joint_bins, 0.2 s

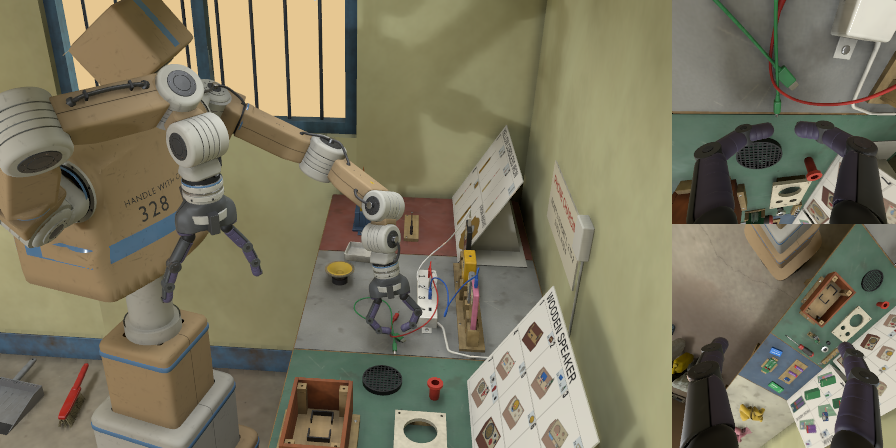R joints 145 31 -115 107 -84 45 108, 342 -261 1251, 0 0 -100, 64 77 0, 126, tips 0 -74 146, 0 74 147. L joints 62 22 -77 53 -59 -20 -46, 510 222 849, 22 -13 -97, 90 41 15, 21, tips 0 19 130, 0 -18 131. Torso joints 613. Base. Camera 858 -1057 1854, -32 82 -48, 93 36 -1

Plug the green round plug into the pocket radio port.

128 128 128 128 128 128 128 255 128 128 128 128 128 128 127 126 127 123 131 129 125 43 128 128 128 128 128 128 128 128 128 128
